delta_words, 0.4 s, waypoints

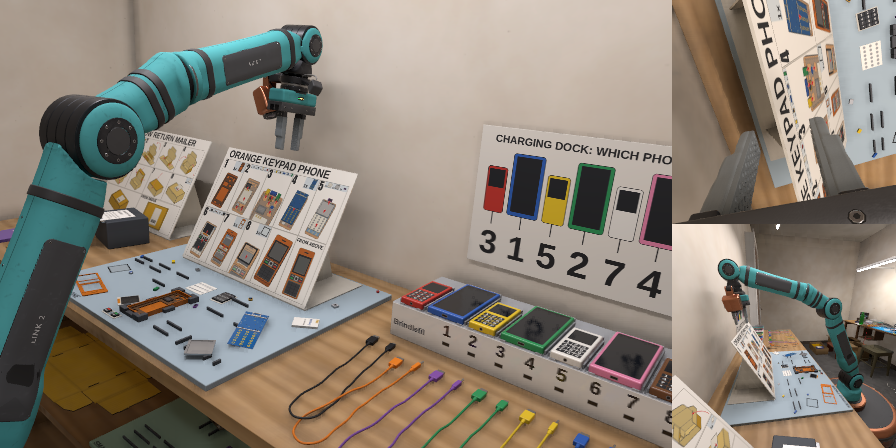R -103 185 1256, -9 99 -11, -64 -14 -75, 40. Base. Camera 496, 1 28 96, 100 -5 0

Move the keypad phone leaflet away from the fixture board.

R left 3 down 44 near 6 B500500500
